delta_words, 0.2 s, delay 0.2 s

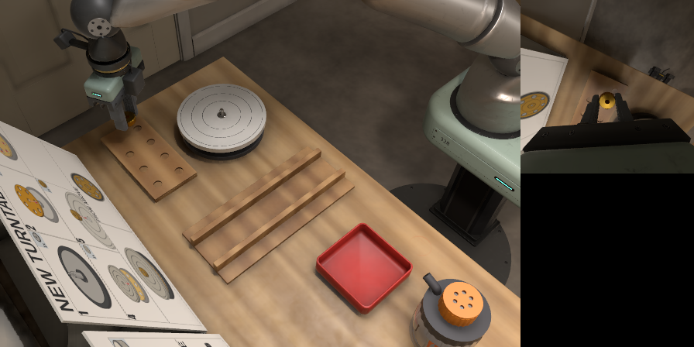R -242 741 691, 0 100 0, 34 0 94, 28. Base. Camera 1622, 0 80 60, 100 0 0

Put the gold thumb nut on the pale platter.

R right 79 up 36 away 11 ccw 9 close 28
